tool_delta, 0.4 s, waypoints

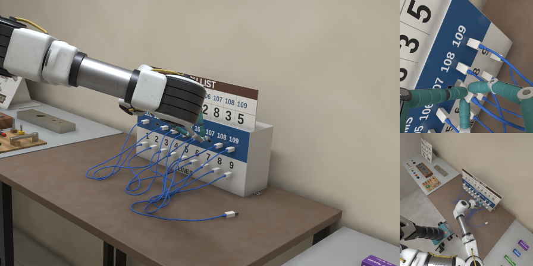R 37 461 1568, 58 66 48, -51 75 -42, 6, tips 0 -5 195, 11 3 198, -11 4 198. Base. Camera 646, 2 28 96, 100 -7 0

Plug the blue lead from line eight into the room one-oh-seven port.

R470506534501487489501t500505498i475495490m525494490 B500500500
